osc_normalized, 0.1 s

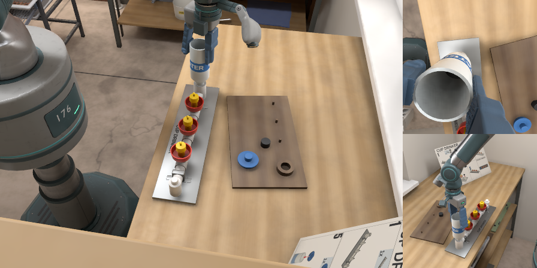R 500 231 169, 1 1 -100, 98 -22 0, 58. Base. Camera 763 -561 795, -22 62 -75, 94 33 0

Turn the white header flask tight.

[-0.017, -0.020, 0.000, -0.003, -0.006, -0.262, -0.08, 0.000, 0.000, 0.000]
